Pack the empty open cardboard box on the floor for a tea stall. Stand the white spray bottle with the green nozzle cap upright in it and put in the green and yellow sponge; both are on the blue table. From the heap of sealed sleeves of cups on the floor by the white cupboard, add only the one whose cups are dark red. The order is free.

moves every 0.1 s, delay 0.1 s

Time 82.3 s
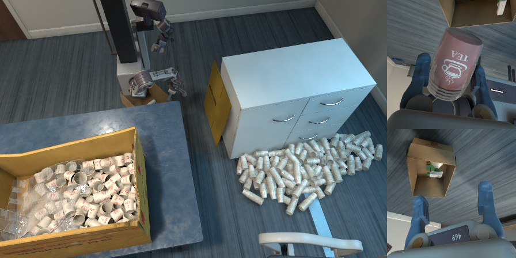C558 R451863543469595509471500404072e423780504 L420858651444582487524501403058e404791685

L513540503502499494500
L518554505502498491500
L520564505503498489500
L519569505503498487500
L515571504503498487500
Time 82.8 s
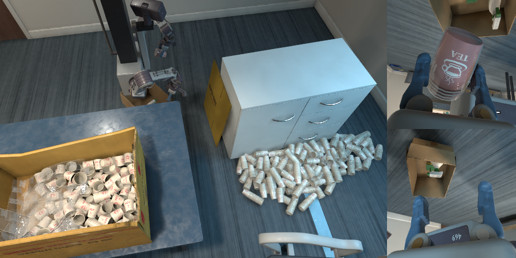C558 R451863543469595509471500404072e423780504 L424873652450585488525501403058e410796688

L510573503503497486500e524535510
L503573502503497486500e522538510
L496573500503497486500e521540509
L489572499503498487500e520542507
L482570497503498487500
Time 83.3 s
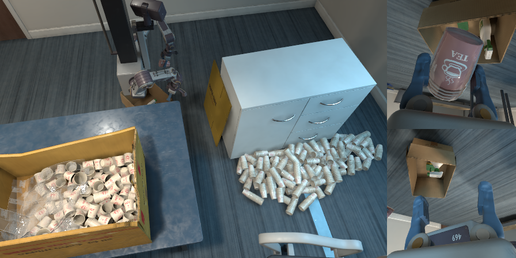C558 R451863543469595509471500404072e423780504 L428901653464593490528501404058e421810691

L476568496503498487500
L470565496503497487500
L463561496503497489500
L456555496503498490500
L448548495502498491500
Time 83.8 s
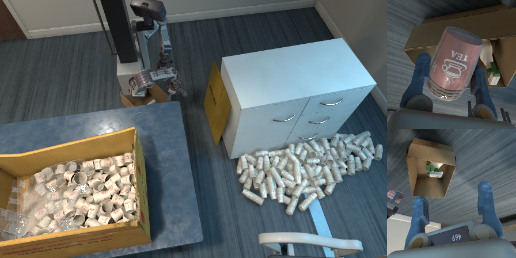C558 R451863543469595509471500404072e423780504 L419928652479598493531500405058e428828692

L442541494502499492500e482556511
L437536494e474555511
L434534493
L434533491
L435532487
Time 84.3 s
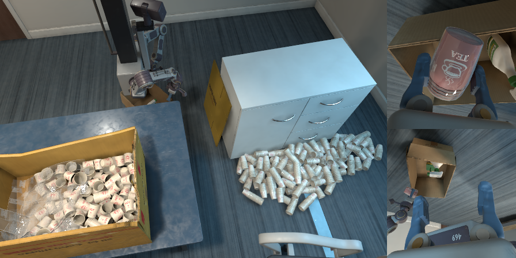C558 R451863543469595509471500404072e423780504 L398945649488599496533500405058e423850694

L442534481
L451539474
L465548473
L477558480e487551465
L486565488e485543467
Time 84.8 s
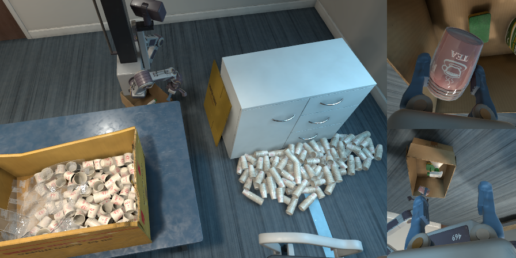C558 R451863544469595509471500404072e423780504 L377959642488599497533501405058e416872687

L490569496
L491571500
L492571501
L494564500
L495552499
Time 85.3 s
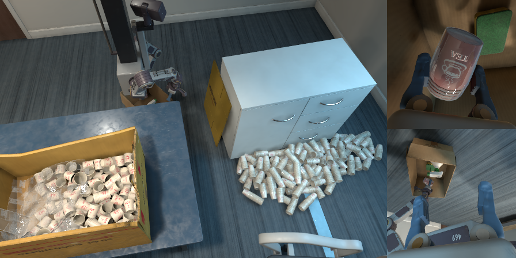C558 R451863544469595509471500404072e423780504 L372986640488599496533500405057e410888674

L497539500
L498529501
L499524501
L500522500
L500519500
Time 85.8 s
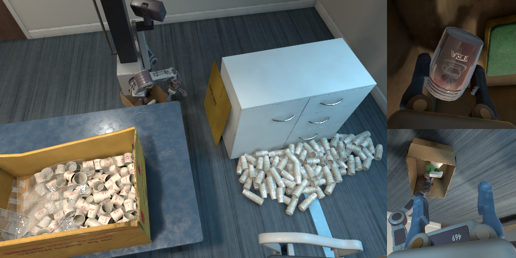C558 R451863543469595509471500404072e423780504 L370999639488599496533500406057e402896662

L500516499
L500511500
hold
hold
hold
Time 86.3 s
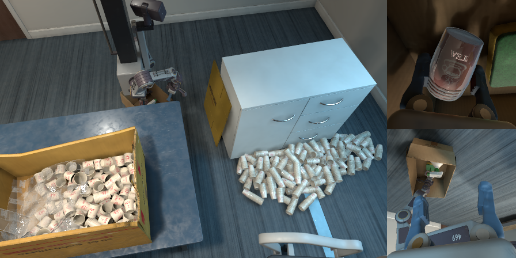C558 R451863543469595509471500404072e423780504 L370999639488599496533500406057e398898657

hold
L499502500501500499515
hold
hold
hold
hold
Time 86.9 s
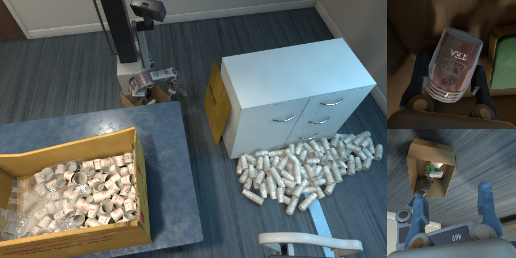C558 R451863543469595509471500404072e423780504 L370999639489599496533500406064e397899657

hold
hold
L500494500
L499484500
L500469500e521486529
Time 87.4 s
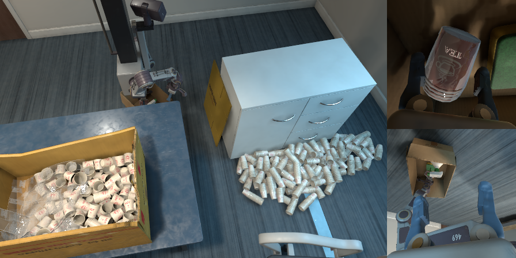C558 R451863543469595509471500404072e423780504 L370999639489599496533500406072e397899657

L502456501e526480537
L504444500e529474542
L506435500e529469542
L506429498e527466541
L507426498e523463539
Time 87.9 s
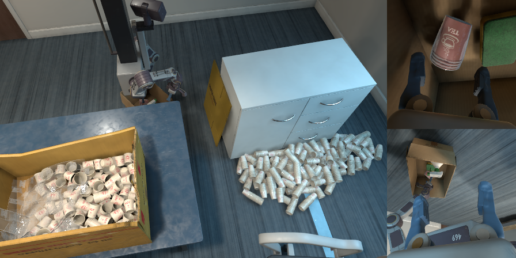C558 R451863543469595510471500404072e423780504 L371992639489599497533500405072e407891670

L507425499
L507425502
L517432505
L531443509
L545456501
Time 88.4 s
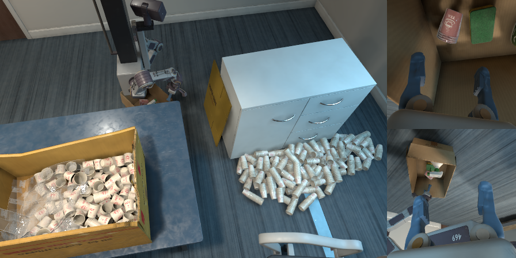C558 R451863543469595510471500404072e423780504 L374964640489599496533500405072e415876685

L553466487499500500500
L556471471
L555472461500500501500
L552469458500500504500
L547463459499501509500
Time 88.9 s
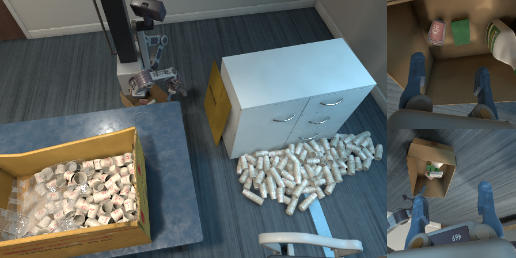C558 R451863544469595509471500404072e423780504 L393949634488599494533498406072e427866684

L533458461498501515500
L514454463496502519500
L498456467495502521500e520477481
L490461472495502519500e512484489
L491472481496502515500
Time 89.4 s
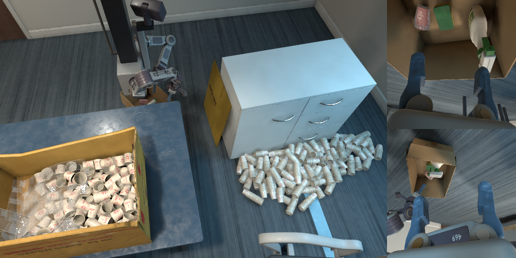C558 R451863543469595509471500404072e423780504 L404933619471595490532499405072e442856670

L494483490
hold
hold
L500499499
hold
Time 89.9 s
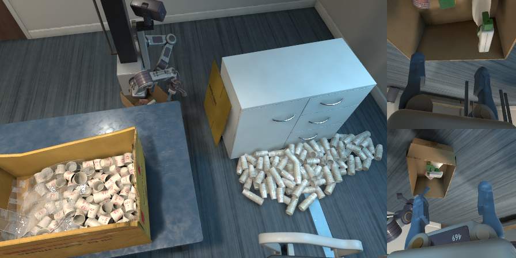C558 R451863543469595509471500404072e423780504 L402926614459590487530500405072e444853669

hold
hold
hold
hold
hold
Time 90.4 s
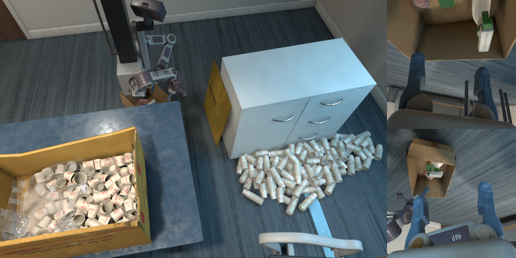C558 R451863543469595509471500404072e423780504 L402926614459590487530500405072e444853669

hold
hold
hold
hold
hold
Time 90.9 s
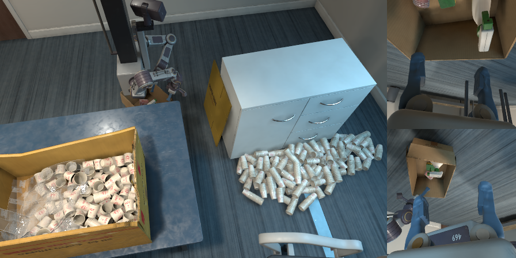C558 R451863543469595509471500404072e423780504 L402926614459590487530500405072e444853669

done
